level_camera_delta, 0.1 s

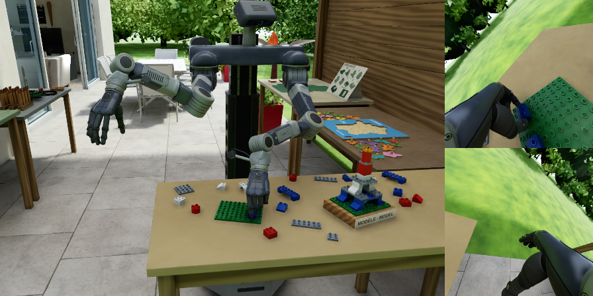R -349 335 1062, 0 100 0, -29 0 -96, 96, tips 15 -12 123, 21 106 124, 4 106 125, -13 107 122, -28 104 102. L 104 602 1054, 0 100 0, 18 0 98, 15, tips 15 -26 124, 15 -67 125, 7 -45 62, -10 -42 56, -22 -42 51. Base. Camera 632, 0 33 94, 100 0 0

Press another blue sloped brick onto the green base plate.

R500500499t500500500 L501503501500500500485t503469488i505529488m500501501r500499500l500501501 B500500500
